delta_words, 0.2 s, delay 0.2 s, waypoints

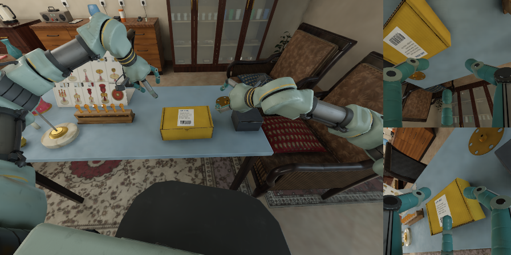R 129 333 465, -33 56 76, 22 83 -51, 59, tips 0 -38 146, 33 19 147, -32 19 147. L -170 322 525, 22 91 34, -97 20 9, 66, tips 0 41 147, 36 -20 147, -36 -21 147. Base. Head 9 47. Camera 543, 0 73 68, 100 1 0

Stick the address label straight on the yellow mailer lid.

done
